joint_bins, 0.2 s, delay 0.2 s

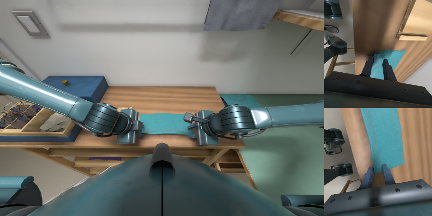R joints 85 55 -102 144 -127 68 3, 336 -122 26, 36 26 -90, 93 0 37, 28. L joints 110 38 -127 141 -128 54 22, 341 90 27, 36 -26 -90, 93 0 37, 28. Torso joints 321. Base. Head 0 48. Camera 108 0 427, 67 0 -74, 0 -100 0

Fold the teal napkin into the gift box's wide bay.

128 128 128 128 128 128 128 64 128 128 128 129 127 128 129 64 128 128 128 128 128 128
